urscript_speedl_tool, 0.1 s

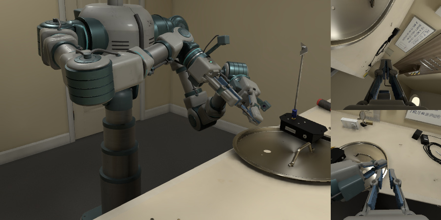R 176 249 813, 63 57 -52, -55 -15 -82, 16. L 230 290 786, 8 31 -95, 55 -81 -22, 0. Base. Camera 414, 1 33 94, 100 -2 0

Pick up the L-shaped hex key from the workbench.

speedl(in_tool([-0.003, -0.002, 0.002, 0.00, 0.00, 0.00]), a=5) # right
rq_move(212) # right
speedl(in_tool([-0.006, -0.003, 0.008, 0.00, 0.00, 0.00]), a=5) # left
rq_move(255) # left
set_base([0.000, 0.000, 0.00])
